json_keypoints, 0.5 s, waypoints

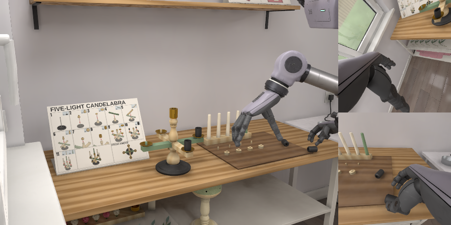R -97 -354 65, 53 8 -84, 15 -99 0, 43, tips 14 18 124, 23 76 126, 5 76 125, -11 40 66, -27 37 59. L 317 326 303, -15 17 -97, -99 4 16, 96, tips 15 12 123, 26 -105 124, 5 -106 125, -16 -106 122, -40 -102 103. Base. Camera 509 1230 618, 7 -96 -26, -100 -7 0
{"right": {"points": [-160.7, -363.1, 166.6, -101.8, -322.6, 65.2, -92.2, -385.1, 65.5], "thumb": [14.4, 17.7, 124.2], "index": [23.1, 76.1, 125.7], "middle": [5.0, 75.8, 125.3], "ring": [-11.3, 40.0, 66.1], "little": [-27.0, 37.3, 59.0]}, "left": {"points": [335.2, 305.8, 420.5, 260.1, 328.1, 312.6, 374.6, 323.4, 294.4], "thumb": [15.0, 12.0, 123.1], "index": [25.9, -105.4, 124.4], "middle": [5.0, -106.2, 125.3], "ring": [-16.1, -106.3, 121.7], "little": [-39.7, -102.0, 103.2]}, "base": [0.0, 0.0, 0.000]}

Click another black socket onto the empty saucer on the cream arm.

{"right": {"points": [-160.6, -363.5, 154.6, -101.9, -322.6, 53.3, -92.1, -385.0, 53.4], "thumb": [14.5, 17.7, 124.1], "index": [22.8, 75.7, 125.7], "ring": [-11.5, 40.2, 65.2], "little": [-27.4, 37.2, 58.5]}, "left": {"points": [334.8, 306.1, 419.7, 259.7, 328.4, 311.8, 374.2, 323.8, 293.6]}, "base": [0.6, 0.2, 0.000]}
